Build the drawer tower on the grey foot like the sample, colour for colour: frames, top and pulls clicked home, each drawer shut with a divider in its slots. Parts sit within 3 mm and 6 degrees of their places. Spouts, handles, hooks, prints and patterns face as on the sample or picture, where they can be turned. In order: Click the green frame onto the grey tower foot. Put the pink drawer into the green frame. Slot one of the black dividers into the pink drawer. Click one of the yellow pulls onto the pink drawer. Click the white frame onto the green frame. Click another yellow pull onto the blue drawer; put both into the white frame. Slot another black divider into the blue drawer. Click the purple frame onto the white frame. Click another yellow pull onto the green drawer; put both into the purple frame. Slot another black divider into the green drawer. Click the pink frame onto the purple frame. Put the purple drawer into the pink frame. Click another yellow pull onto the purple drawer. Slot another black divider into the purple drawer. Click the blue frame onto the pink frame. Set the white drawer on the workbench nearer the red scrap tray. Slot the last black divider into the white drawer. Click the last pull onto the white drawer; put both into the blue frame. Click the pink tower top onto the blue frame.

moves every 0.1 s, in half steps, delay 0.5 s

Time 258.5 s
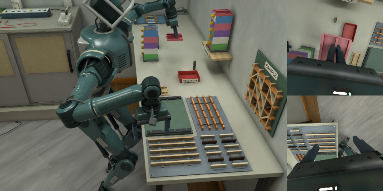C535 R504679437499600500403500474110e434650437 L549674657526597501502500400007e483649702

L436488604e406472468
L455492580e448488479
L472496553e474500489
L489504526e487504495
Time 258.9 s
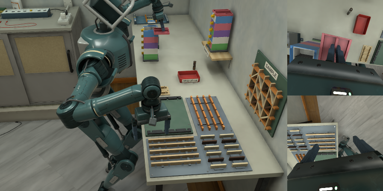C535 R504679437499600500403500474110e434650437 L530672677526597500502500400007e455653703

L496510507e496504498
hold
L500504500
hold
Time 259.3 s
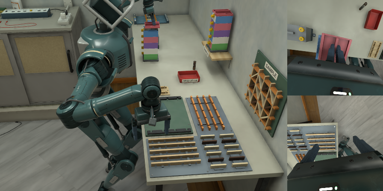C535 R504679437500600500403500474110e434650437 L516670699526597499501499400007e434649697

hold
hold
L501506498502498501500
L502512496501498503500
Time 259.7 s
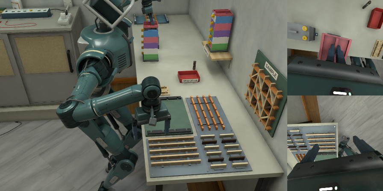C535 R504679437499600500403500474110e434650437 L515671701525597500501500400007e433650697

L502514496501498503500
L501512498
L500512500
L500512500
L500514500
L500516500
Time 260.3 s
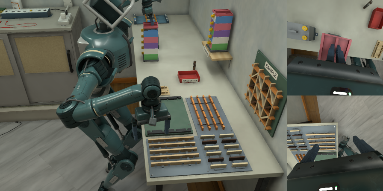C535 R504679437499600500403500474110e434650437 L515672701525597501502500400007e433650697

L502518501
L502522501
L504528502
L504534502
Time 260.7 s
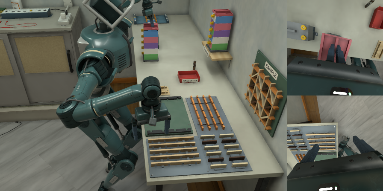C535 R504679437500600500403500474110e434650437 L515675701524597501502500400007e432650697

hold
L504532500
hold
hold
